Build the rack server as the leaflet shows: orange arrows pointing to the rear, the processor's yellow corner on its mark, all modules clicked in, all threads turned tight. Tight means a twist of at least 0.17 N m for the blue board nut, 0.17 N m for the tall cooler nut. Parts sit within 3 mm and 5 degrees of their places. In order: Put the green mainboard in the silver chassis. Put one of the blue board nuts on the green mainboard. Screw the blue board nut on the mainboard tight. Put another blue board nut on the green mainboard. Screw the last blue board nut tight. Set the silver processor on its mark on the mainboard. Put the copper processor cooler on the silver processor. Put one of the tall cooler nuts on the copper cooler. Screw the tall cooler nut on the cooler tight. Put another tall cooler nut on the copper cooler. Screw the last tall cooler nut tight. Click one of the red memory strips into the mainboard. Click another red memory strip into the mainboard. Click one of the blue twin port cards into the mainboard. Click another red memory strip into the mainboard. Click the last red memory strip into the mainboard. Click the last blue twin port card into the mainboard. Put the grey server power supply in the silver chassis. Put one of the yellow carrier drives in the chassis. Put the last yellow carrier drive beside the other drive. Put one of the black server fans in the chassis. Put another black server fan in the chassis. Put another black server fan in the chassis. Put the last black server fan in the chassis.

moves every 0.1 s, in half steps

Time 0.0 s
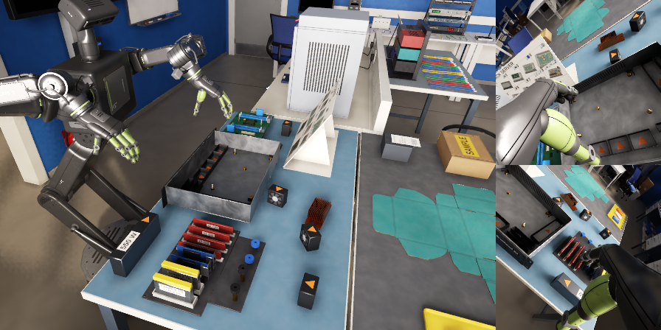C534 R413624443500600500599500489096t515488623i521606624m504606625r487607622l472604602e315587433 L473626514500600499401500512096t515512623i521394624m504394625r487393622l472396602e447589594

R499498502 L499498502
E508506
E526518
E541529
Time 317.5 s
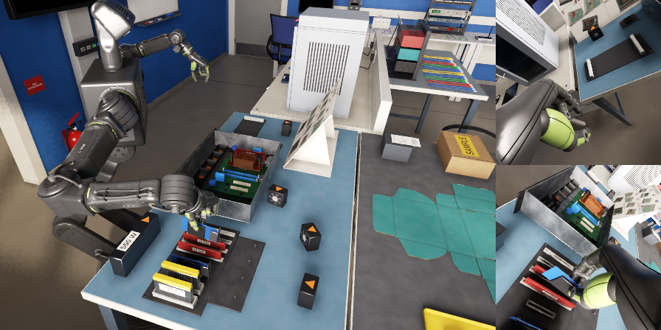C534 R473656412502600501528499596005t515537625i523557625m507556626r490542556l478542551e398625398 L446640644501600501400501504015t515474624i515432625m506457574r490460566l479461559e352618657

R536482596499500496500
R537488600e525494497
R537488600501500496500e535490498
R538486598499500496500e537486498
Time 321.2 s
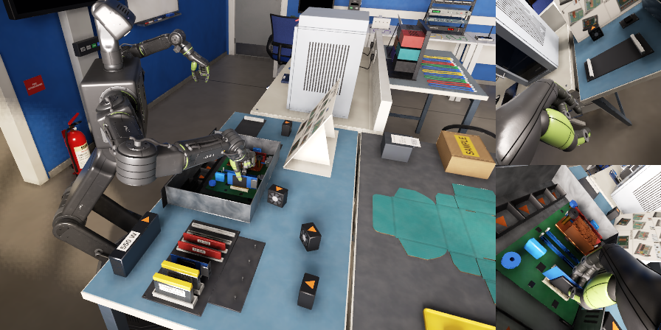C534 R499669483513599500518498598005t515536625i523557625m506555625r489543556l478542551e441607406 L447640645501600501400501504015t515474624i515432625m506457574r490460566l479461559e352618657

R499502496
R498504498
R498504502
hold
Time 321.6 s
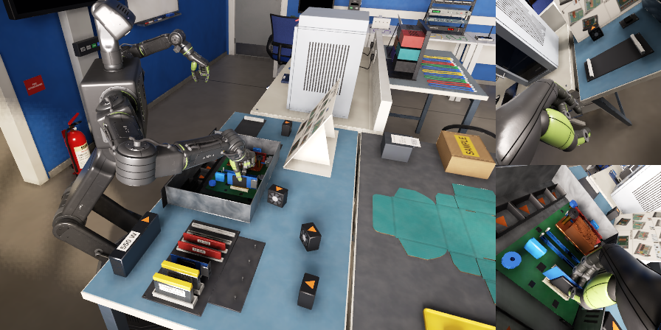C534 R499670483513599500518498598005t515536625i523557625m506555625r489543556l478542551e440608406 L446640645501600501400501504015t515474624i515432625m506457574r490460566l479461559e352618657

R495504503
R491506502
R490506500500500502500
R492506498501500506500
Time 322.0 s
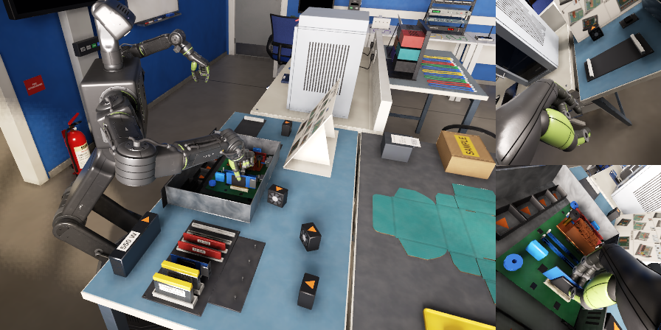C534 R498670483512599500518498598005t515536625i523557625m506555625r489543556l478542551e440608406 L446640645501600501400501504015t515474624i515432625m506457574r490460566l479461559e352618657

R496506499502500509500
R501508496503500513500
R505510495505500515500
R507512495503500513500
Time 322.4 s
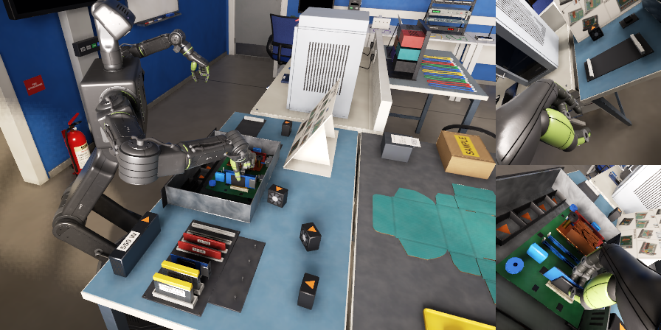C534 R498670483503600503519496598005t515536625i523557625m506555624r489543556l478542551e442607407 L446640645501600501400501504015t515474624i515432625m506457574r490460566l479461559e352618657

R507514495502500509500
R504508499502500502500
R498506498498500498500
Rt499519493
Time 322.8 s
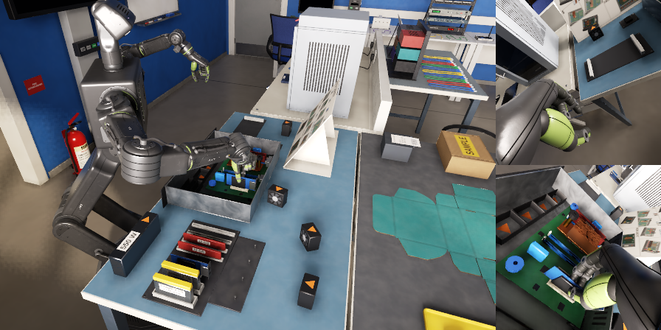C534 R498671483502600503519497598005t515536625i523557625m506555624r489543556l478542551e443608407 L446640645501600501400501504015t515474624i515432625m506457574r490460566l479461559e352618657

R500504498
hold
hold
R501506496t500525490i499492497m499488494
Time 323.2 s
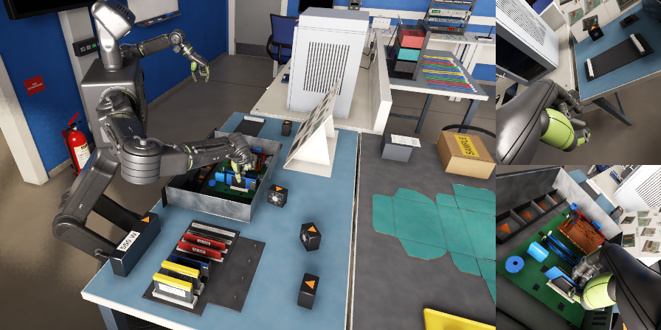C534 R498671483502600503519497598005t515536625i523557625m506555624r489543556l478542551e443608407 L446640645501600501400501504015t515474624i515432625m506457574r490460566l479461559e352618657

R499508496t503541478i497483493m498480489r500500501l501500501
R497512495t507553462i495475487m498473482
R497516495i495474486m498472481
R495520495r500500499l500500499
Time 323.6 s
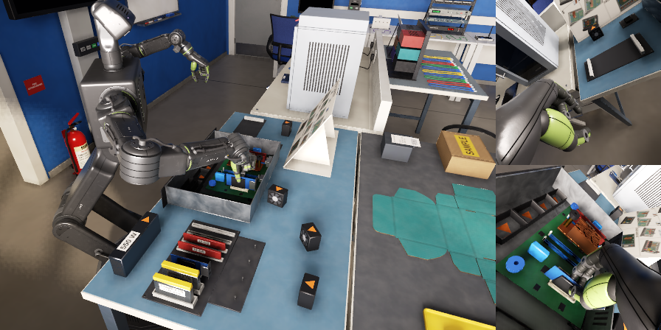C534 R498672483503600503519496598003t515538624i523557625m506555624r490543557l478542552e443608407 L446640645501600501400501504015t515474624i515432625m506457574r490460566l479461559e352618657

R493526494
R493532494t510552461i495472485m498473483
R492536492
R492538492
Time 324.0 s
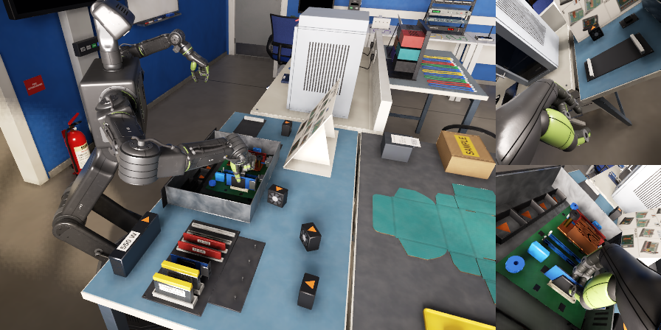C534 R498672483504600504519495598003t515538624i523557625m506555624r490543556l478542551e442608407 L446640645501600501400501504015t515474624i515432625m506457574r490460566l479461559e352618657

R490540492
R490542492
R490544492
hold
hold
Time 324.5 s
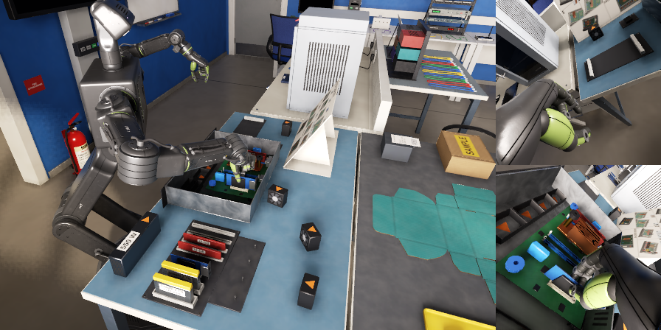C534 R498672483505600504519495598003t515538624i523557625m506555624r490543556l478542551e442608406 L446640645501600501400501504015t515474624i515432625m506457574r490460566l479461559e352618657

hold
R492538492
R493532492
R497522495
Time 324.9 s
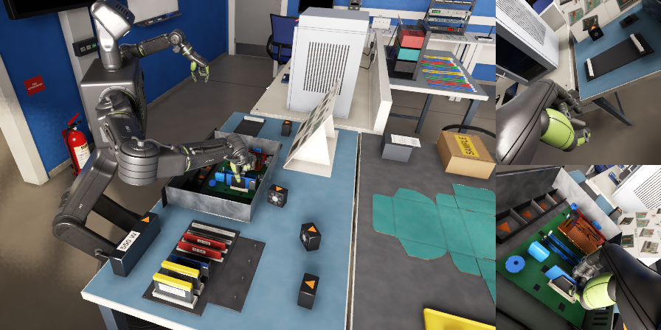C534 R498672483504600504519496598003t515538624i523557625m506555624r490543556l478542551e442608407 L446640645501600501400501504015t515474624i515432625m506457574r490460566l479461559e352618657

R499512496
R501504496
R503496497
R503494497
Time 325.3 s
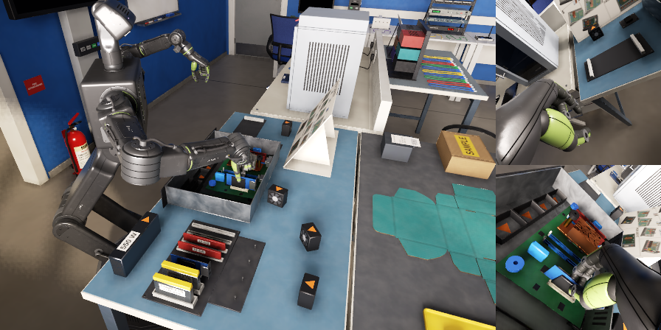C534 R498671483502600503519497598003t516538624i523557625m506555625r490543556l478542551e443608407 L447640645501600501400501504015t515474624i515432625m506457574r490460566l479461559e352618657

hold
R500496498
hold
hold
hold
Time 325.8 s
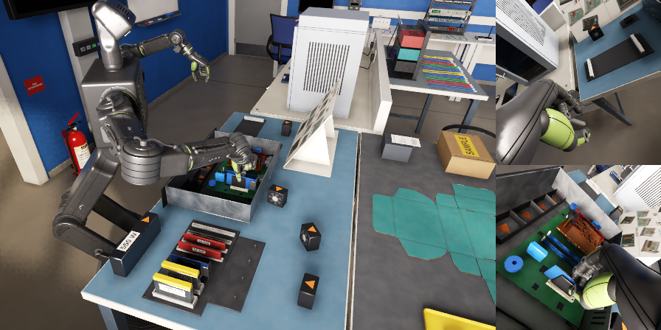C534 R499671483502600503519497598003t516538624i523557625m506555625r490543556l478542551e443608407 L447640645501600501400501504015t515474624i515432625m506457574r490460566l479461559e352618657

R498494498t507548468i495475487m498475484r500501499
R498492500t505542475i496479490m498478488
R498488500t504536481i497482492m499482490
R500484498498500498500t502529486i497486494m499485492
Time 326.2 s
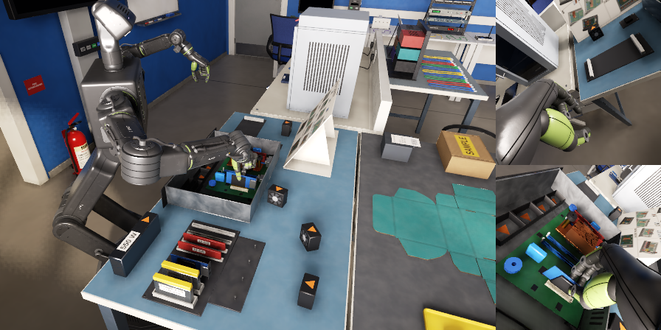C534 R499669483502600503519497598004t516537624i526556625m506556625r490543555l478542551e443608407 L447640645501600501400501504015t515474624i515432625m506457574r490460566l479461559e352618657

R500484498497500493500t502527488i496488495m499486493
R500486500496500489500t502525490i496490496m499487494
R500490500497500487500t502523491i497491497m497488495
R498494500498500489500t502522492i498491497
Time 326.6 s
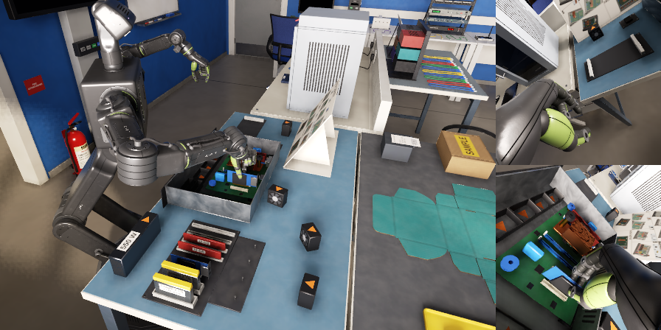C534 R499667483510599500519498598005t516537625i524557625m507556626r490543555l478542551e441608406 L447640645501600501400501504015t515474624i515432625m506457574r490460566l479461559e352618657

R498498500499500494500t502522492i498492497m499489495
Rt502521492
hold
Rt502520492
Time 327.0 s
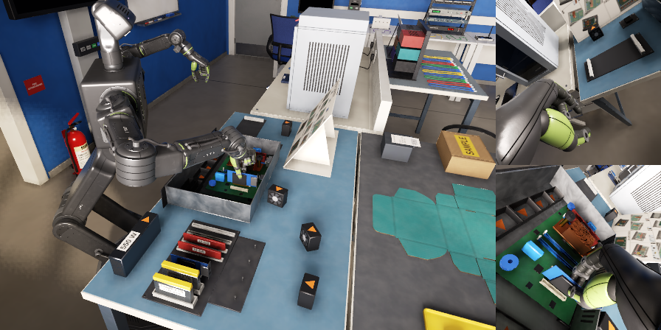C534 R499667483512599500518497598005t516537625i523557625m508556626r490543555l478542551e440608406 L447640645501600501400501504015t515474624i515432625m506457574r490460566l479461559e352618657

Ri499492497
hold
R498498498
R497500495
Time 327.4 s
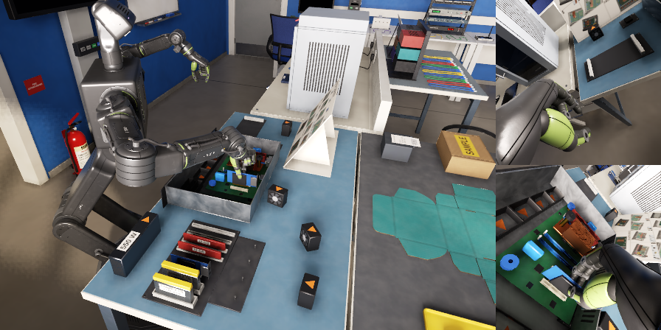C534 R499667483512599500518497598005t516537625i524557625m508556626r490543555l478542551e440608406 L447640645501600501400501504015t515474624i515432625m506457574r490460566l479461559e352618657

hold
hold
hold
R498500502497500493500
R498502502494502489500
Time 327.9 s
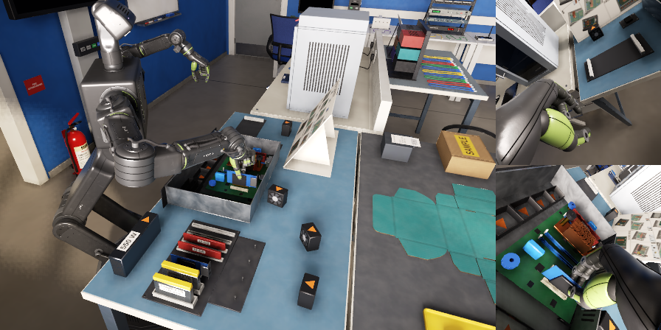C534 R499667483514599500518498598005t516537625i524557625m508556626r490543555l478542551e439608405 L447640645501600501400501504015t515474624i515432625m506457574r490460566l479461559e352618657

R498504502496502491500
R498506500497500493500
R498506498
R500504498
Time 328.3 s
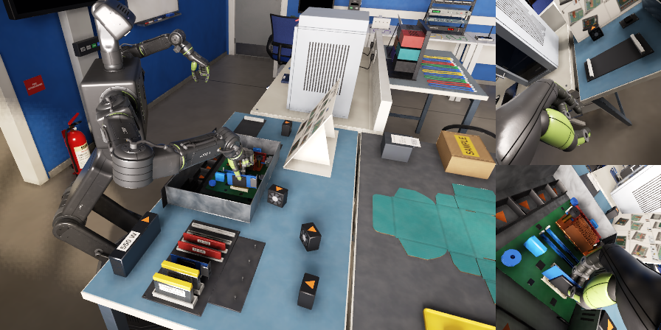C534 R499669483519598497519499598005t516537625i524557625m508556626r490543555l478542551e439609405 L447640645501600501400501504015t515474624i515432625m506457574r490460566l479461559e352618657

R500502500t502520493i498493498m498489494
R500500502
R499498504
hold
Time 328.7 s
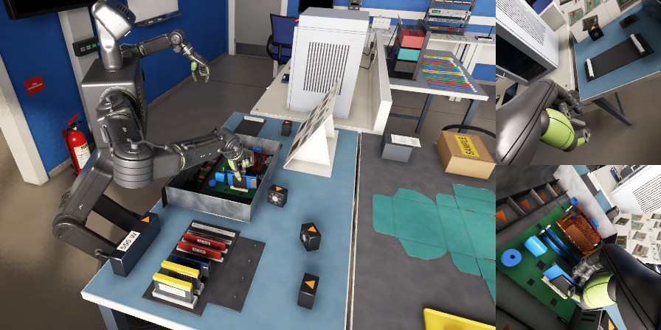C534 R499669483519598497519499598005t516537625i524558626m507555626r490543555l478542551e439609405 L447640645501600501400501504015t515474624i515432625m506457574r490460566l479461559e352618657

R500500500
R499500496
hold
R498500498
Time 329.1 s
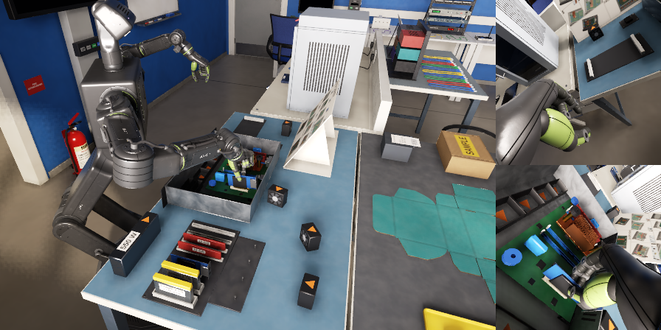C534 R499670483519598497519499598005t516537625i524558626m507555626r490543555l478542551e439609405 L447640645501600501400501504015t515474624i515432625m506457574r490460566l479461559e352618657

hold
R500500502
R497500503
R495500503
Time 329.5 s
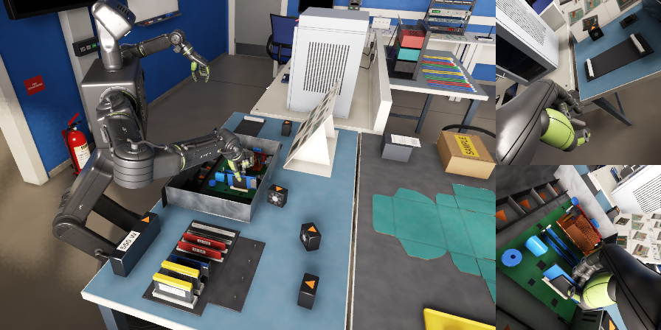C534 R499670483519598497519499598005t516537625i524558626m507555626r490543555l478542551e439609405 L447640645501600501400501504015t515474624i515432625m506457574r490460566l479461559e352618657

R491500502
R492500500502500502500
R494500501501500504500
R498498500503500507500
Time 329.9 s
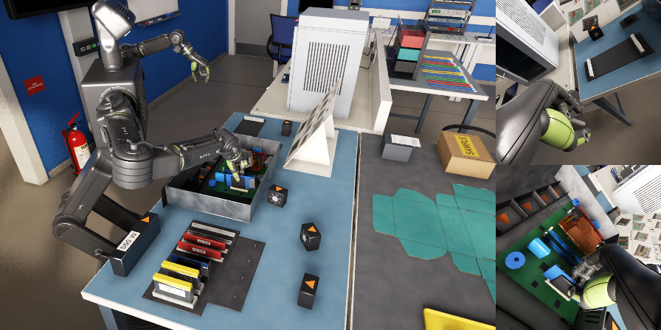C534 R497670483517598497519499598005t516537625i524558626m507555626r490543555l478542551e439609405 L447640645501600501400501504015t515474624i515432625m506457574r490460566l479461559e352618657

R502500498504500511500e509490506
R507502497505500515500
R507502497503500513500
R507504497
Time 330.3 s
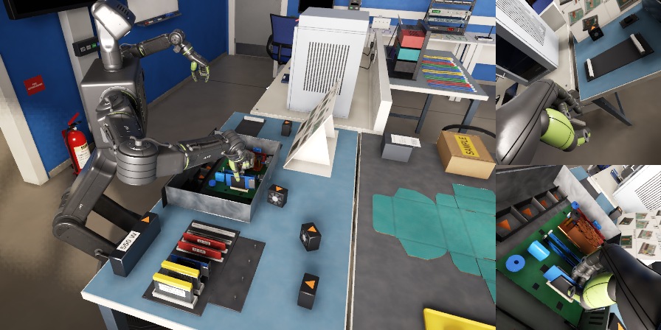C534 R497670483508600500519498598005t516537625i524558626m507555625r490543555l478542551e441607406 L446640645501600501400501504015t515474624i515432625m506457574r490460566l479461559e352618657

R505506497
R503508497500502498500
hold
hold
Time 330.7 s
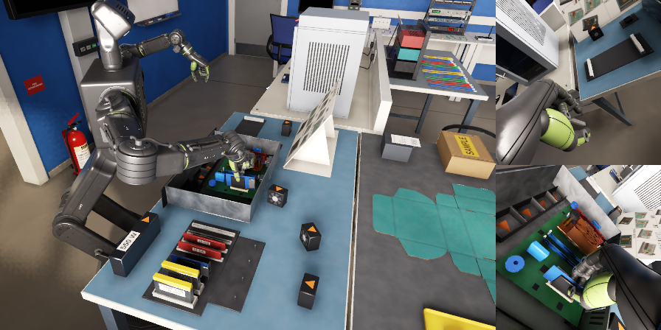C534 R498670483508600501519498598005t516537625i524558626m507555625r490543555l478542551e441607406 L446640645501600501400501504015t515474624i515432625m506457574r490460566l479461559e352618657

R503510497t502525489i498490496m498487493r500500501
R501510496t505541477i496481491m498479487r500499502l501500501
R499514496498500500500t509553460i495473485m497472480r500499501
R499520494m499471480
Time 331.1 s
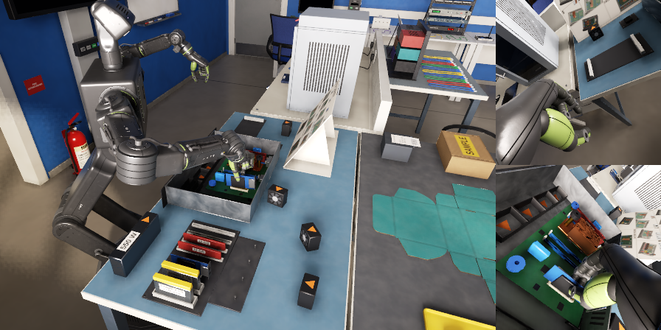C534 R497671483509600500519498598003t515538624i520557625m505555625r490543557l478542552e441608406 L446640645501600501400501504015t515474624i515432625m506457574r490460566l479461559e352618657

R499524494i498473485r500501499
R495528493i496472484m498472482l500500499
R493534492t508551461
R493538492
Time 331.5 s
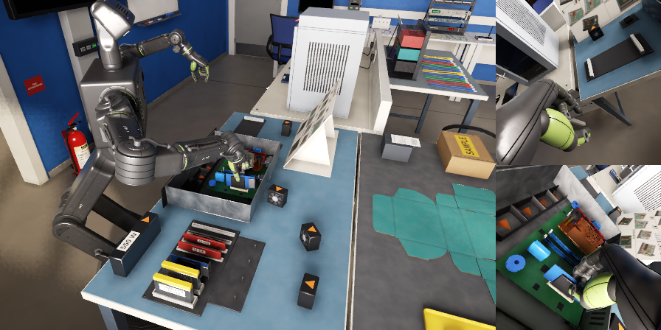C534 R497671484511599501519497598002t516539624i523558625m506556625r490543556l478542551e441608406 L446640645501600501400501504015t515474624i515432625m506457574r490460566l479461559e352618657

R492540492
R492542490
R492544490
R487540493
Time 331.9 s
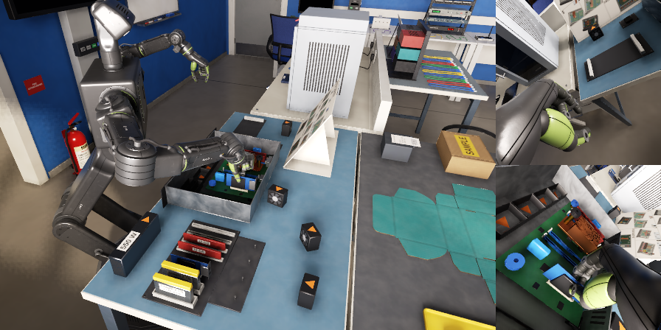C534 R498672483511599501520497598002t515539624i523557625m506556625r490543556l478542551e440608406 L446640645501600501400501504015t515474624i515432625m506457574r490460566l479461559e352618657

hold
hold
hold
R489536494
R491530494
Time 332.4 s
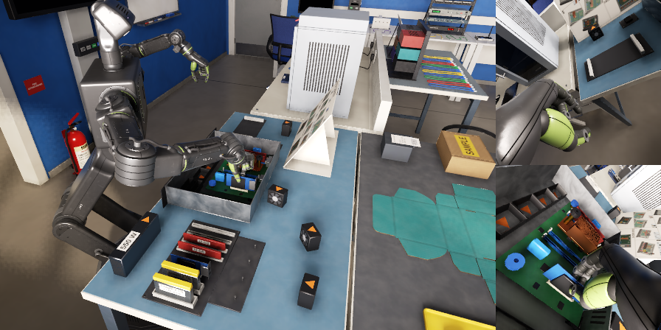C534 R498672483511599501520497598002t515539624i523558625m506556625r490543556l478542551e440608406 L446640645501600501400501504015t515474624i515432625m506457574r490460566l479461559e352618657

R495520497
R498510498
R500502498
R500496498
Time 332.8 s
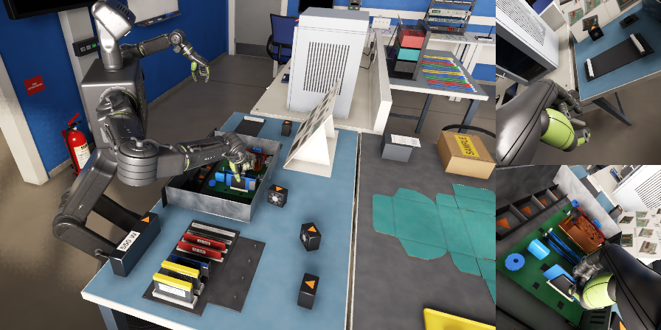C534 R498672483508600500519498598003t516539624i523558625m506556625r490543556l478542551e441608406 L447640645501600501400501504015t515474624i515432625m506457574r490460566l479461559e352618657

R500494498
R500492498
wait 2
Rt503530485i498485494m499484492
R500494500t499500500i500499500m500499500
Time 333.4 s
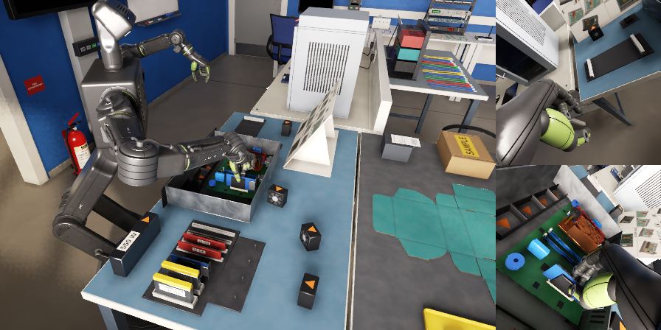C534 R498671483508600500519498598003t517539624i523558625m506556626r490543556l478542551e441608406 L447640645501600501400501504015t515474624i515432625m506457574r490460566l479461559e352618657

Rt500498500i500502500m500502500
Rt499497500i499504500m499504500
Rt499494499i500507499m499507499r500499502l500499501
Ri500506500r500498505l501497503
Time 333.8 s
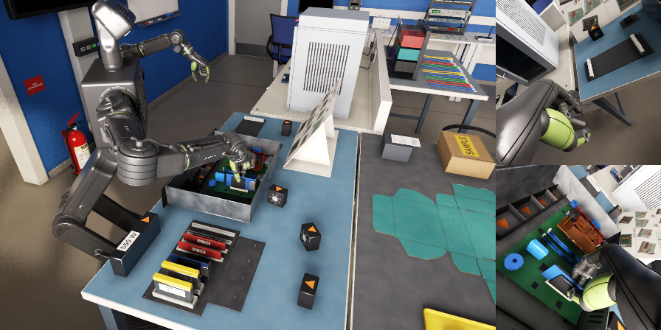C534 R498671483509600500519498598012t517534624i523562625m506560626r490543556l478542551e441608406 L447640645501600501400501505015t515474624i515432625m506457574r490460566l479461559e352618657

Rt499496500i500502500m500503500r500499504l501498505
Ri500499500r500497504
Rr500498504l500500502
Rl500501503
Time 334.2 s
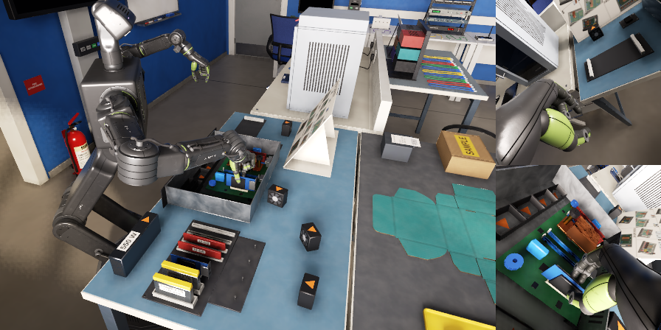C534 R498671483509600500519498598018t516530624i523564625m506563626r490540562l479539556e441608406 L447640645501600501400501504015t515474624i515432625m506457574r490460566l479461559e352618657

hold
R500494498r500500502l500500503
R498482498
R499468496500504500500
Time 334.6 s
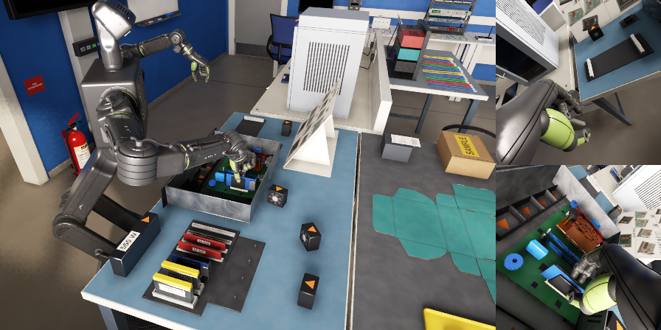C534 R498669483509600500519498598018t516530624i524563625m506563626r490539565l478540559e441608406 L447640645501600501400501504015t515474624i515432625m506457574r490460566l479461559e352618657

R496460483502512500500r500501501
R491452465502524502500
R485446448501538504500
R482442433501552504500
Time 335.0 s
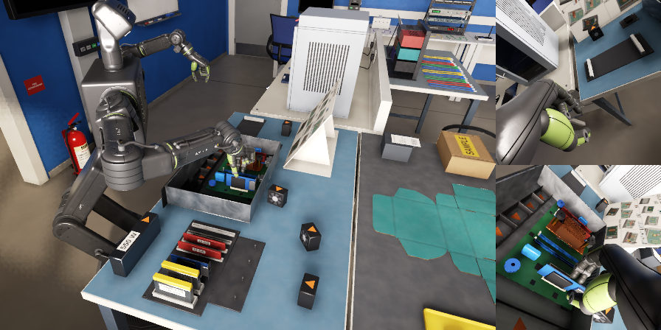C534 R497659476507600499537498593018t516530624i524563625m506563626r490540566l478539559e432609402 L447640645501600501400501504015t515474624i515432625m506457574r490460566l479461559e352618657

R480442424501560504500
R479444420503562505500
R480446422503558505500e437538490
R481450428503554505500
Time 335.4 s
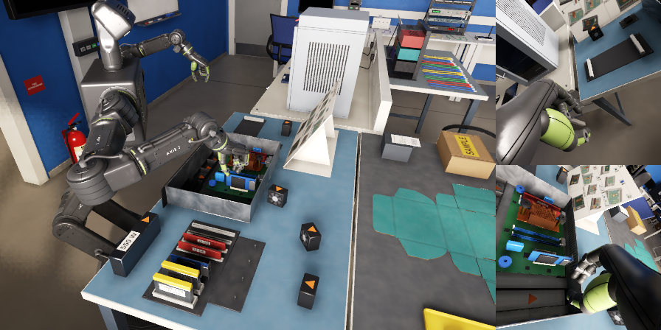C534 R492647459504600499574498568018t516530624i524563625m506563626r490540566l478539559e415617398 L446640644501600501400501504015t515474624i515432625m506457574r490460566l479461559e352618657

R486460444501544504500
R492472463501530504500
R496484481500516502500
R500494492
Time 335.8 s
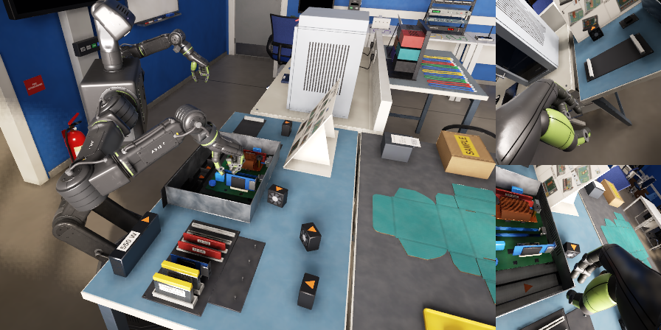C534 R489641450502600500588499548018t516530624i524563625m506563626r490540566l478539559e410620398 L446640645501600501400501504015t515474624i515432625m506457574r490460566l479461559e352618657

hold
R502500500500500500500
R500500500
hold
Lt500501500i500498500m500500501
Lt500509502i501489502m499499512
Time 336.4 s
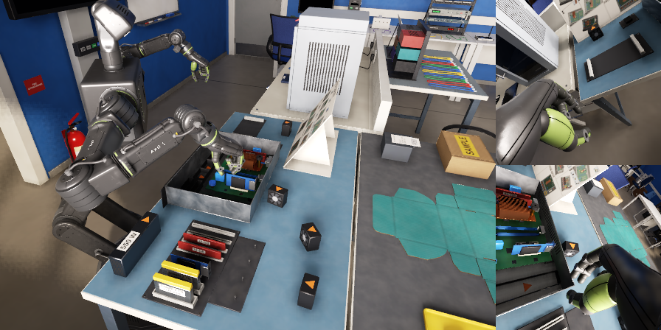C534 R489641449502600499588499547018t516530624i524563625m506563626r490540566l478539559e410620398 L446640645501600501400501504015t515474624i515432625m506457574r490460566l479461559e352618657

Lt500522502i501476502m498488533
Lt500532499i504469499m498461547
Lt500530497i508474497m499441538
Li507484497m502453518
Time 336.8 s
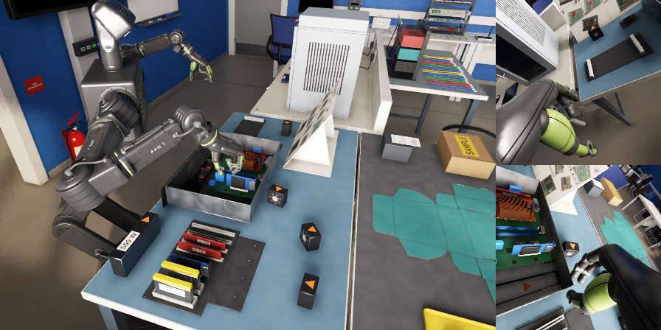C534 R489641449502600499588499547018t516530624i524563625m506563626r490540566l478539559e410620398 L446640645501600501400501504076t515504625i519401626m504424622r490460566l479461559e352618657

Lm502471503
Lm502489500
hold
Lm500498500
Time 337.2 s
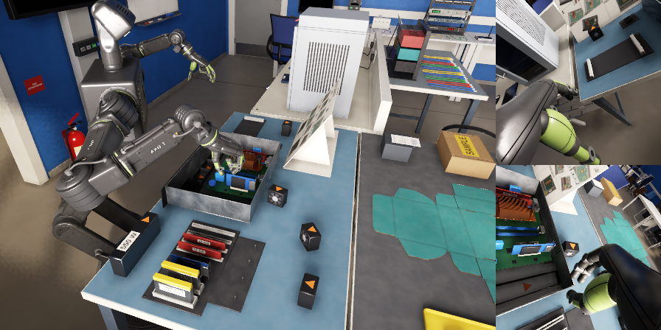C534 R489641449502600499588499547018t516530624i524563625m506563626r490540566l478539559e410620398 L446640645501600501400501504096t515512623i523395624m506394626r490460566l479461559e352618657

B500499498
B498494490
B495485477
B492475462
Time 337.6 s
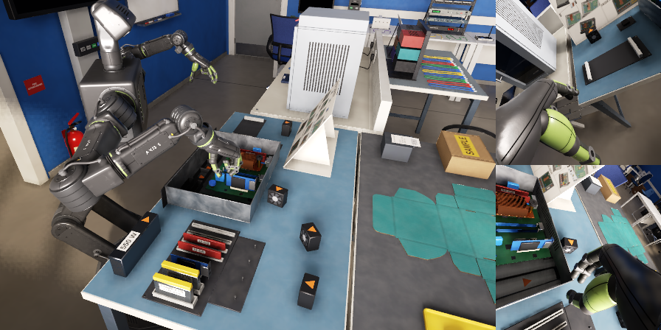C534 R487640444502600499590499544018t516530624i524563625m506563626r490540566l478539559e406620394 L450641641501600500400501508096t515512623i523395624m506394625r490460566l479461559e356618655

B490466449
B487460439
B485456433
B484454429
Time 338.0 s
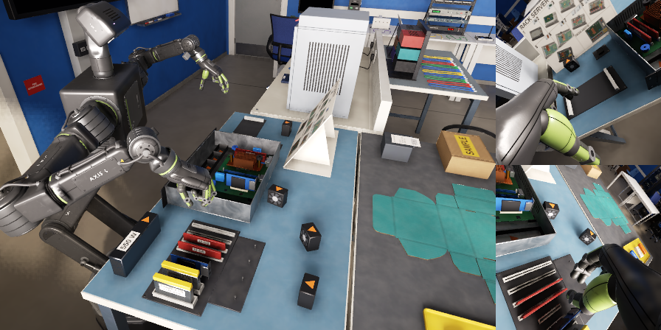C534 R468641408501600499596499528018t516530624i524563625m506563626r490540566l478539559e379620375 L467640608501600501403501525096t515512623i523395624m506394625r490460566l479461559e377618641

B484454428
B484455430
B486459435
B488464444
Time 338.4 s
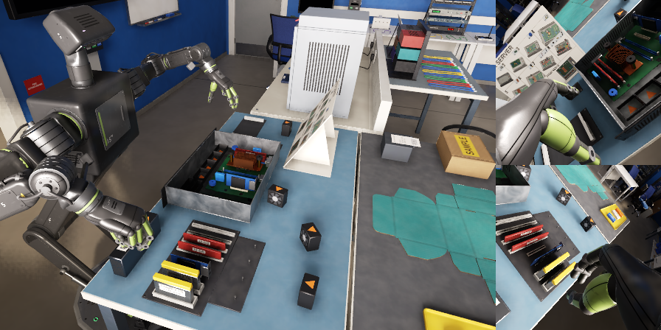C534 R437641373501600499600499507018t516530624i524563625m506563626r490540566l478539559e344620358 L478640568501600500411501545096t515512623i523395624m506394625r490460566l479461559e398618619

B491471455
B494480469
B497490484
hold
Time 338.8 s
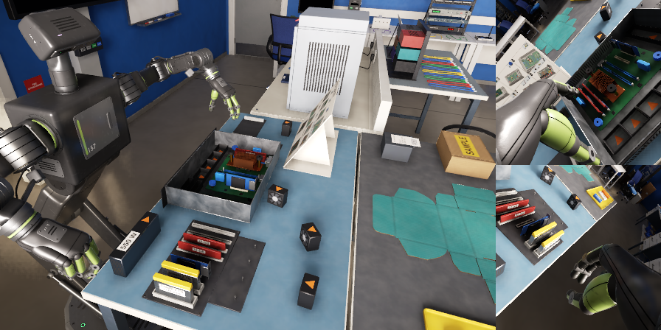C534 R420641358502600499600498497018t516530624i524563625m506563626r490540566l478539559e326620353 L480640548501600501416501554096t515512623i523395624m506394625r490460566l479461559e406618607

hold
hold
hold
hold
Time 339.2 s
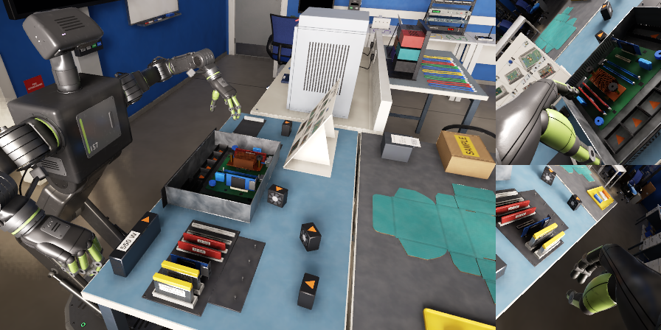C534 R421641359501600498600499497018t516530624i524563625m506563626r490540566l478539559e326620353 L481641550501600500416501554096t515512623i523395624m506394625r490460566l479461559e406618607

hold
hold
hold
hold
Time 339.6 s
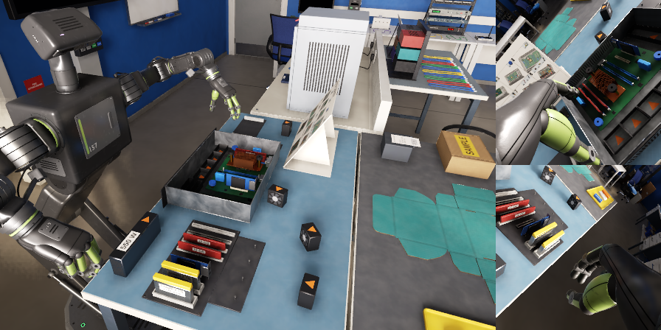C534 R421641359501600499600499497018t516530624i524563625m506563626r490540566l478539559e326620353 L481640549501600500416501554096t515512623i523395624m506394625r490460566l479461559e406618607

L500502487500504500500t500488502i500512501m500512500
L499504469500508500500
L495508445500514500500t500485501i500512500m500512500
L495514424500520500500t500490500i501510500m500512500
